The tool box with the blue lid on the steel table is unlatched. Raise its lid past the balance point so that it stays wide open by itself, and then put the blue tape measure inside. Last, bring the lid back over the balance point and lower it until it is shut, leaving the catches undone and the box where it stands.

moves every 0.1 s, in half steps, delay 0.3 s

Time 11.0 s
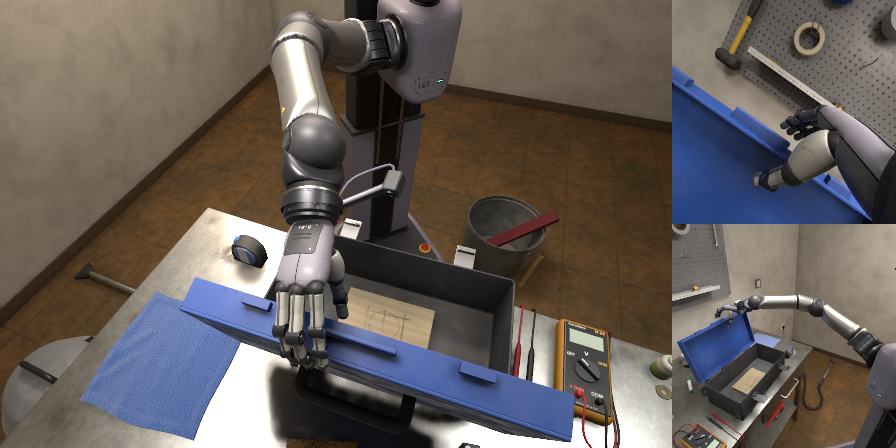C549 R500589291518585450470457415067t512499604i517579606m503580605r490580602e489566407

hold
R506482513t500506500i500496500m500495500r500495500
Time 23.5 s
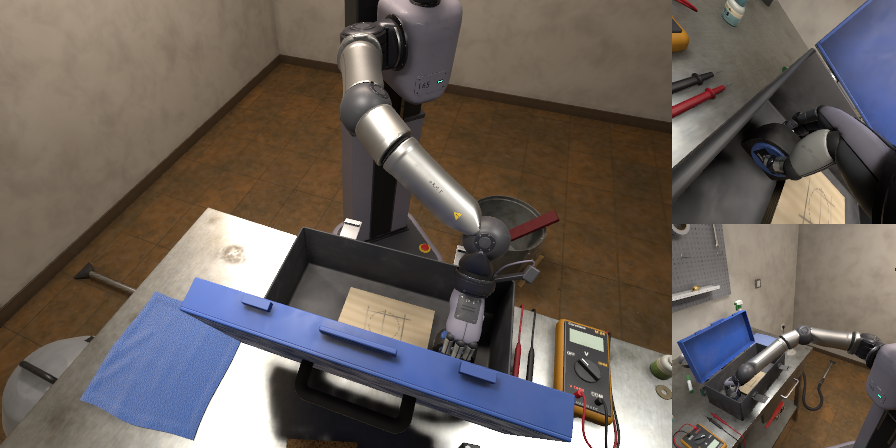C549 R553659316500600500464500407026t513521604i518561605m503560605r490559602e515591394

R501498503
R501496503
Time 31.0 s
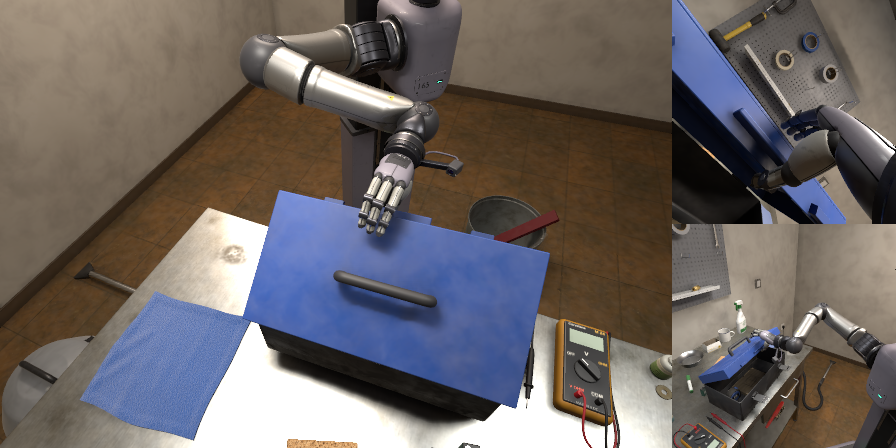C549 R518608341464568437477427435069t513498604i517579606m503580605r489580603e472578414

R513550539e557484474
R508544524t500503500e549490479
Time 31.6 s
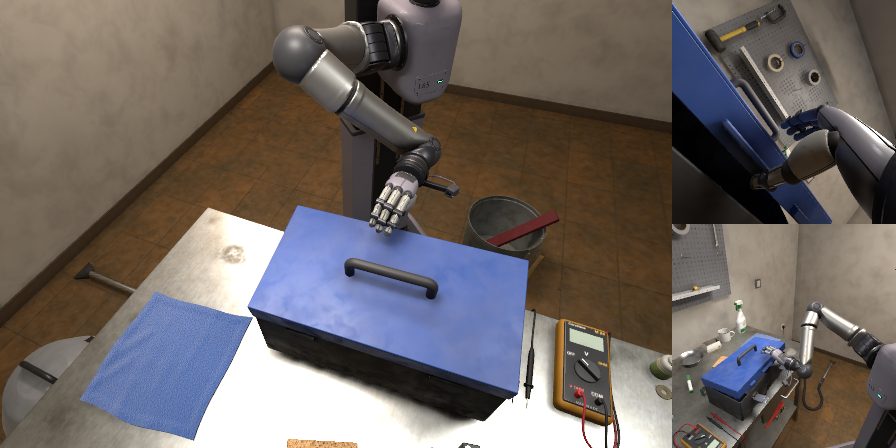C549 R523625353457558430480419445069t513498605i517579606m503580605r489580603e488571406

R502506504e518490497
R502504504e515490498
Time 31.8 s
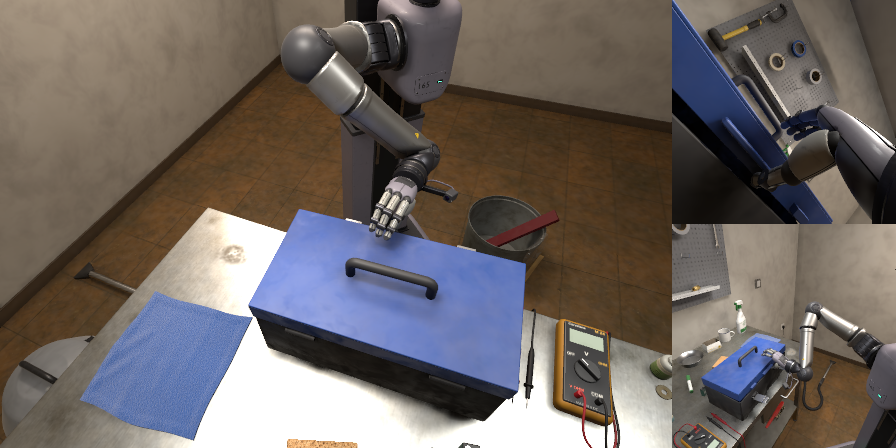C549 R523628353457558431480419445068t513499604i517579606m503580605r489580603e492571404

Re514490500
R501502503e514490500
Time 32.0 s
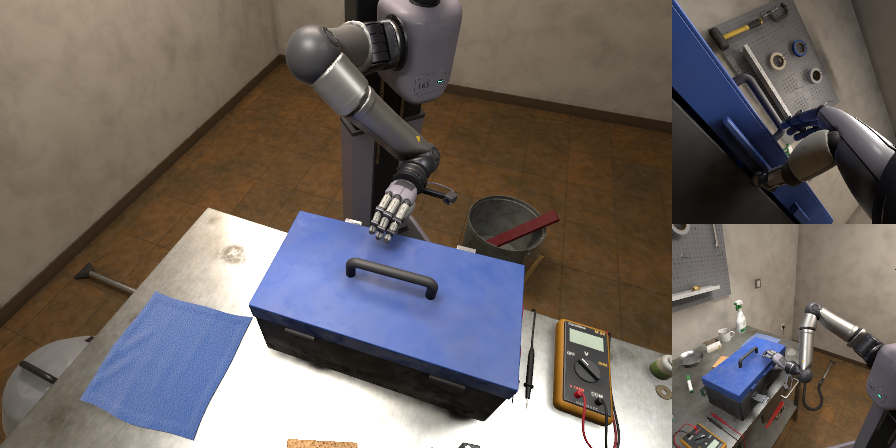C549 R523630354457558431480419445067t513499604i517579606m503580605r489580603e493571404

R502502501e516488501
R502502501e517490499
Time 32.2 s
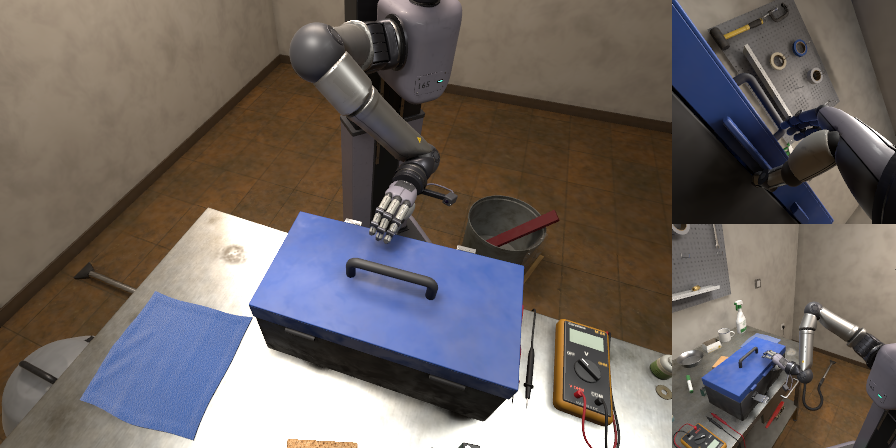C549 R523630354457558431480419445067t513500604i517579606m503580605r489580603e495570403

R502502501e517490499
R501504503t500501501e517490499
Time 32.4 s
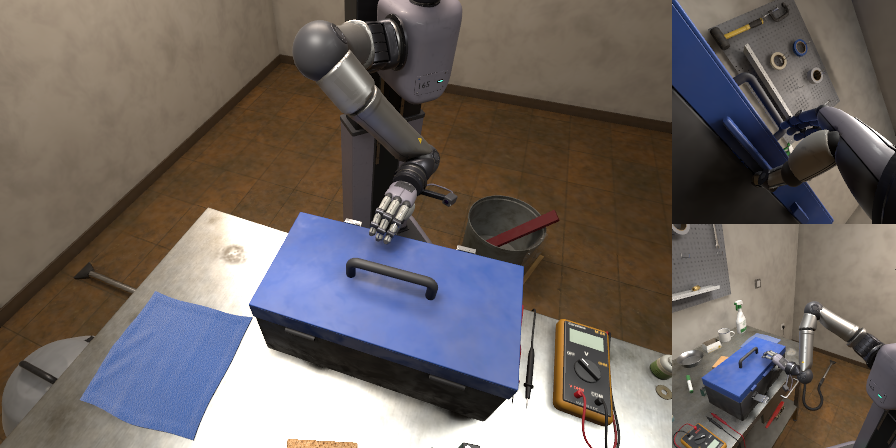C549 R523631354457558431480419445067t513500604i517579606m503580605r489580603e496569403

R501504503t500500501e516492501
Rt500498500e512494500
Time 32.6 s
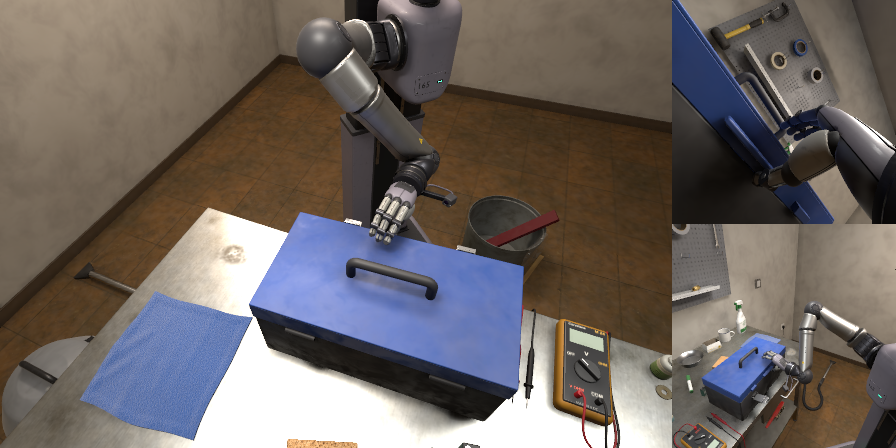C549 R523631354457558431480419445066t512500604i517579606m503580605r489580603e498568403

hold
hold
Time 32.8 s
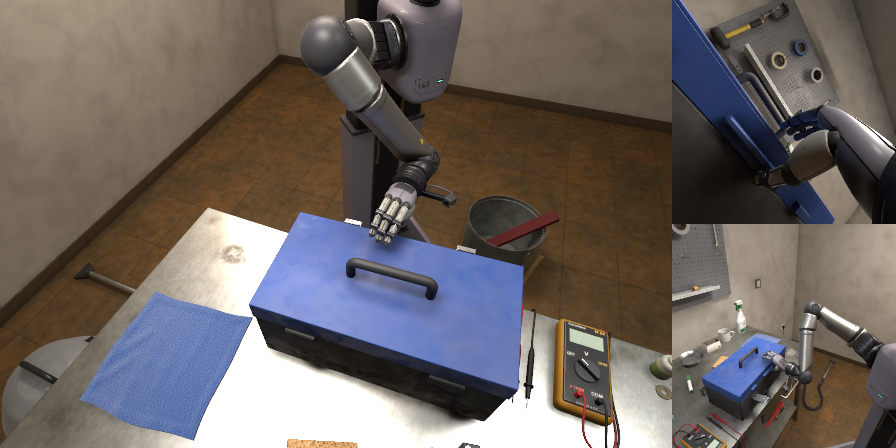C549 R523632354457558431480419445066t512501605i517579606m503580605r489580603e500567403

hold
hold
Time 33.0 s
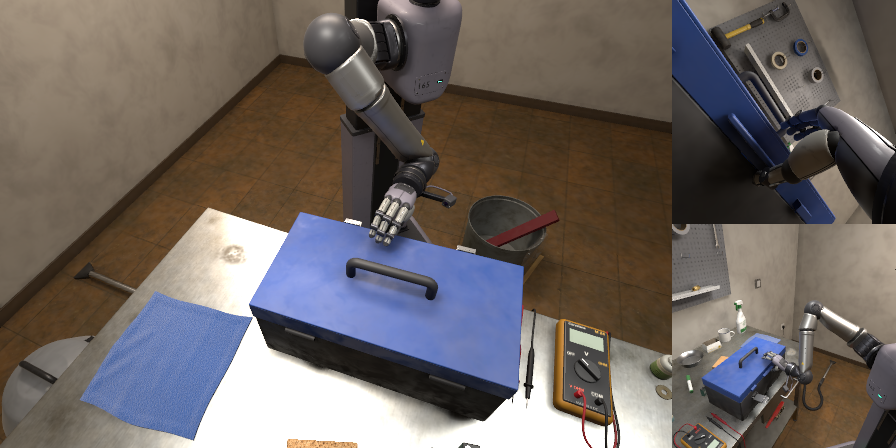C549 R523632354457558431480419445066t512500605i517579606m503580605r489580603e501566403

hold
R502500501
R503500499
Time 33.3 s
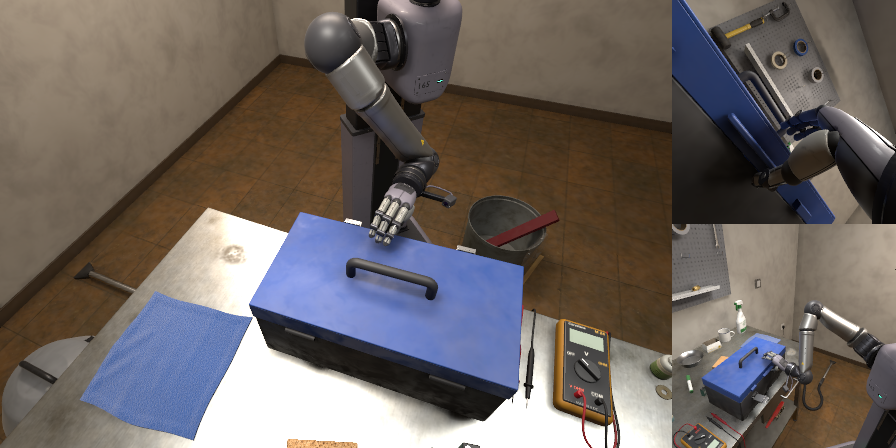C549 R523632354457558431480419445068t512499605i517579606m503580605r489580603e501566403

hold
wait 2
R506500516e513494499
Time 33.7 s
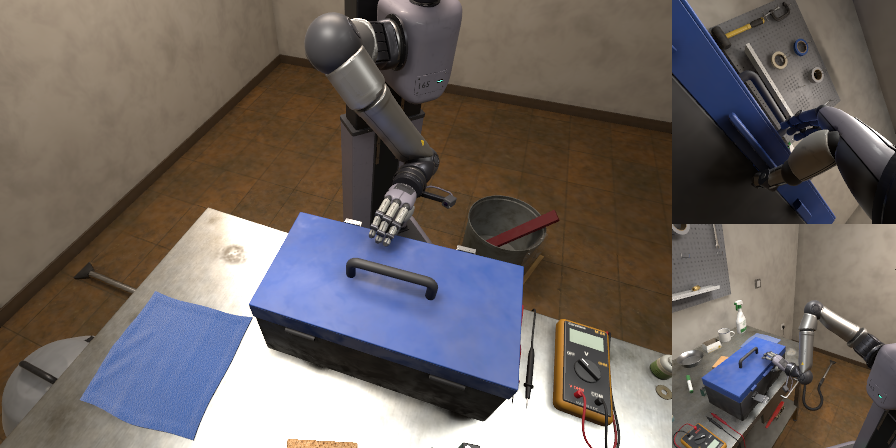C549 R523632354457558431480419445068t512499605i517579606m503580605r489580603e501566403

R511496528e516490501
R514474535509500496500e493470519
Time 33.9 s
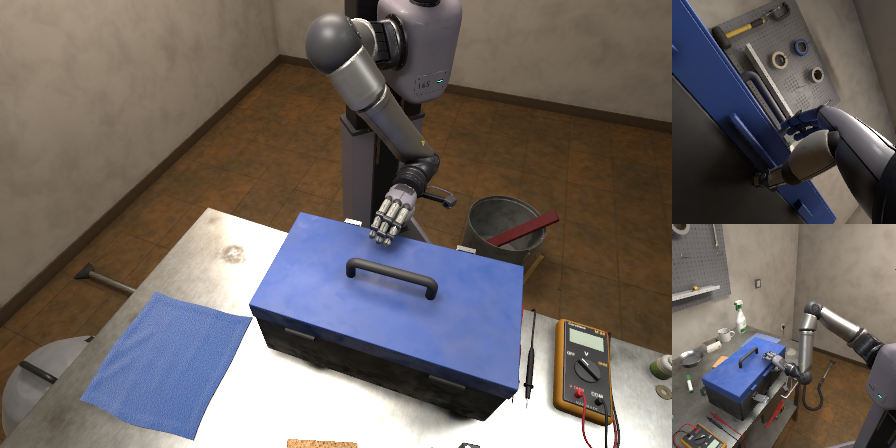C549 R523632353457558431480419445068t512499605i517579606m503580605r489580603e501566403

R511446531521500492500e462450542
R506416520532500490500e428434568
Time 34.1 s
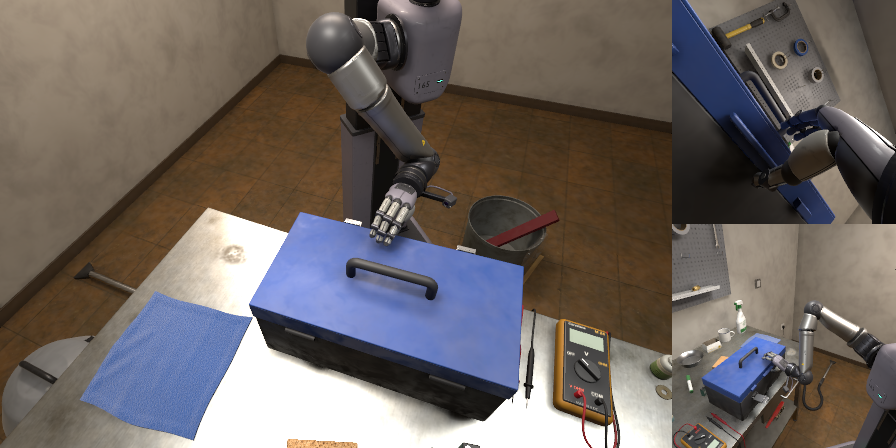C549 R523632355457558431480419445068t512499605i517579606m503580605r489580603e502566403

R502402508537500486500
R502406501536500488500
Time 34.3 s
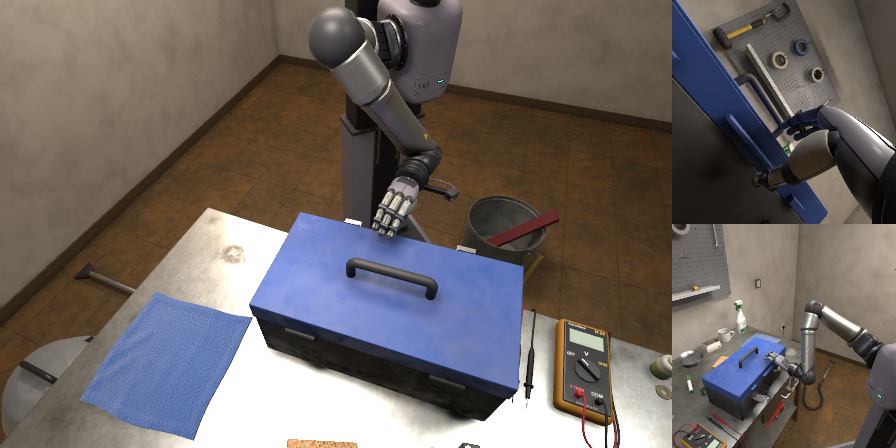C549 R525630358458561433479421442068t512499605i517579606m503580605r489580603e503564404

R503422499531500489500
R504448500520498494500
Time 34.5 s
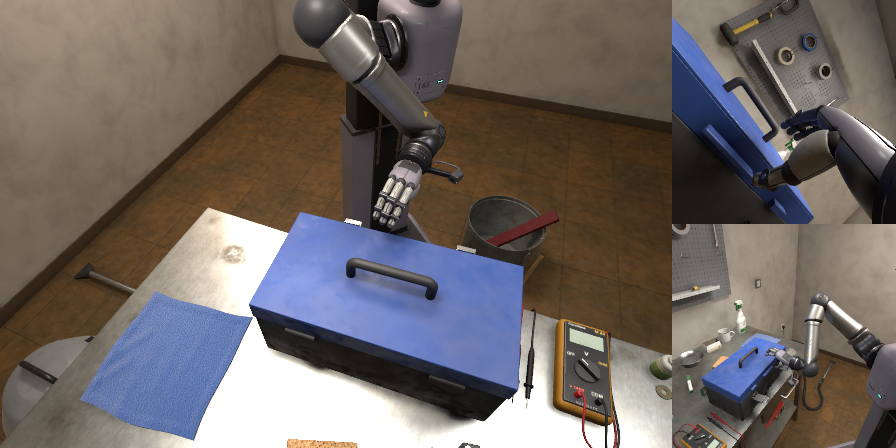C549 R525622359460569440476429434068t512499605i517579606m503580605r489580603e497558409

R504470500510500495500
R502486501504500498500
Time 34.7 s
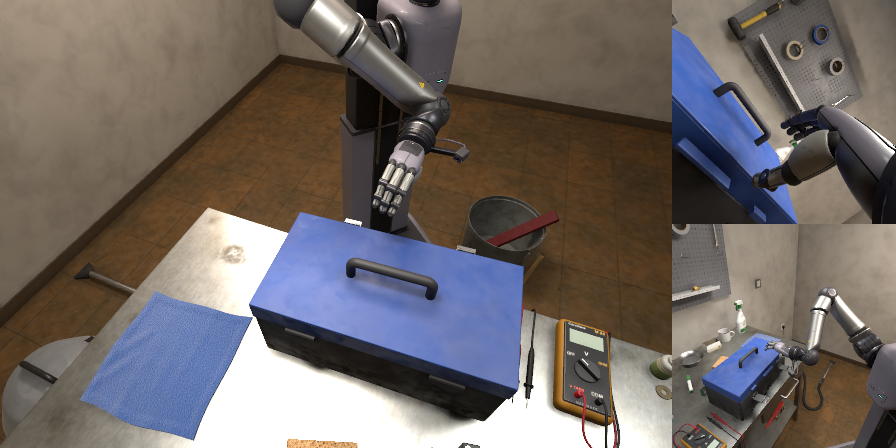C549 R525614360463577448473438426068t512499605i517579606m503580605r489580603e489553417

hold
hold
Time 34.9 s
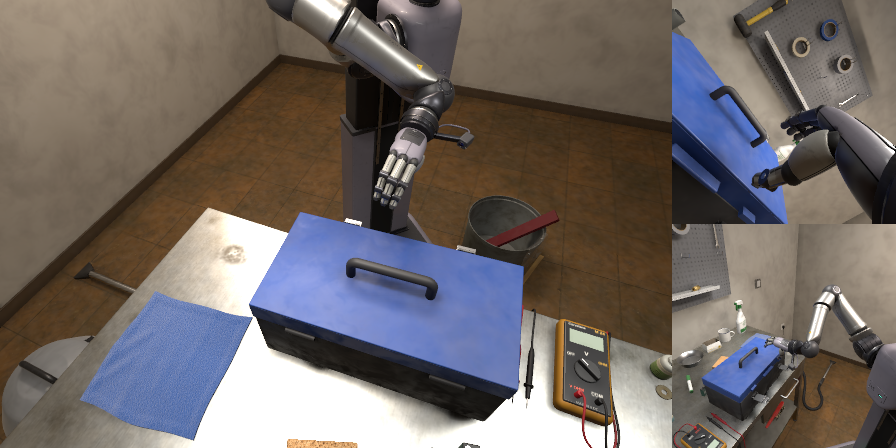C549 R525610360465581453473443423068t512499605i517579606m503580605r489580603e485552421

hold
hold
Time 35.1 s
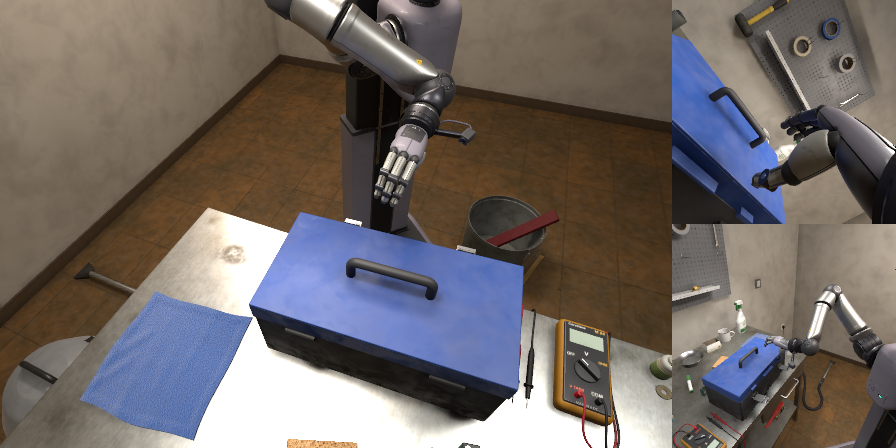C549 R525609360465582454472444422068t512499605i517579606m503580605r489580603e484551422

hold
hold
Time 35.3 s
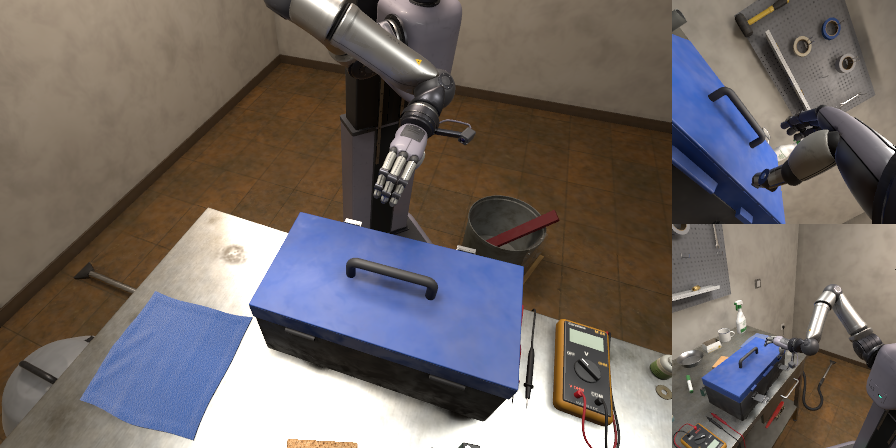C549 R525609360465582454472444422068t512499605i517579606m503580605r489580603e484551422

hold
hold
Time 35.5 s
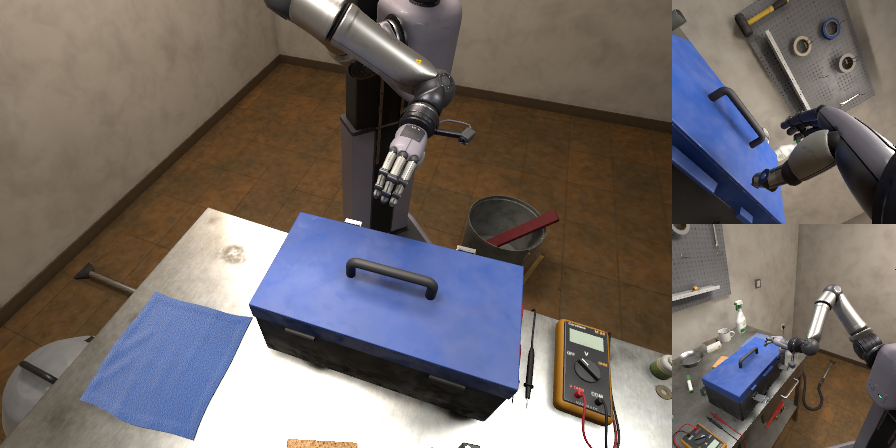C549 R525609360465582454472444422068t512499605i517579606m503580605r489580603e484551422

hold
hold
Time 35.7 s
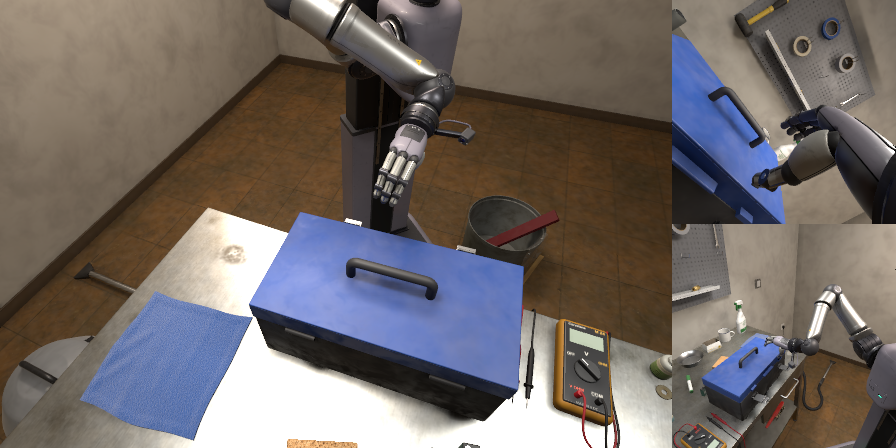C549 R525609360465582454472444422068t512499605i517579606m503580605r489580603e484551422

hold
hold
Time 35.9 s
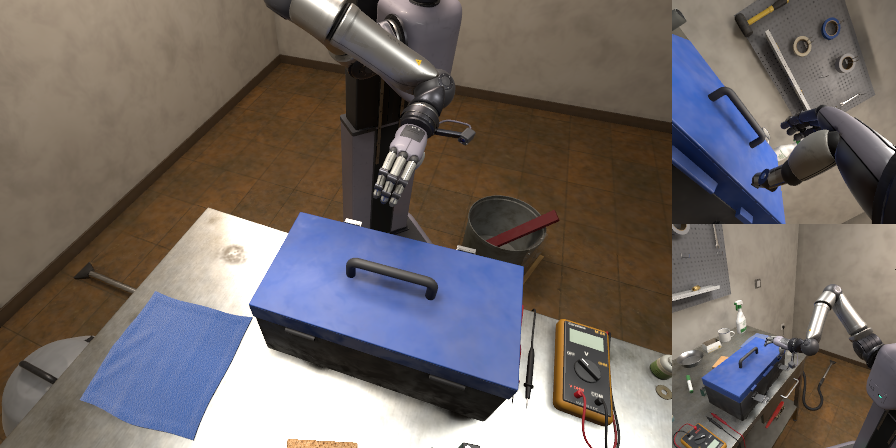C549 R525609360465582454472444422068t512499605i517579606m503580605r489580603e484551422

done
